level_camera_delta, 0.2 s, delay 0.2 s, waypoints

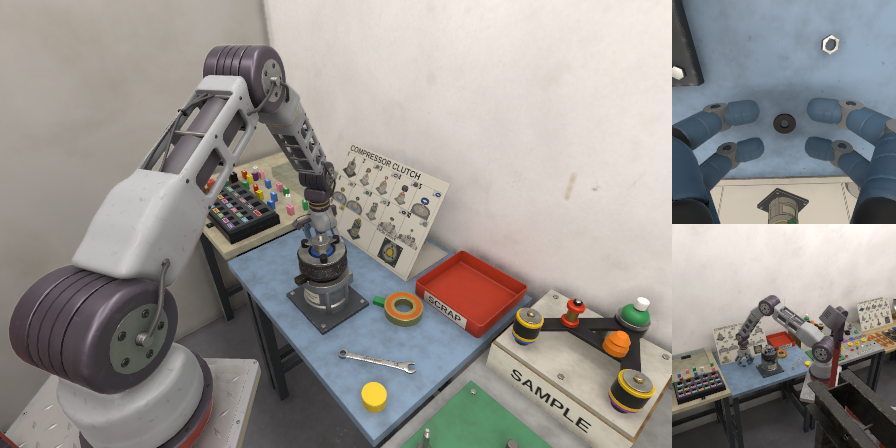R -77 680 867, -1 100 1, -61 -1 79, 35, tips 18 -26 131, 18 25 130, -18 25 130, -18 -25 131. Base. Camera 709, -3 56 83, 100 6 0

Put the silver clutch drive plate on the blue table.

R501409483500500500501t500500500i500500500m500500500r500500500 B500500500
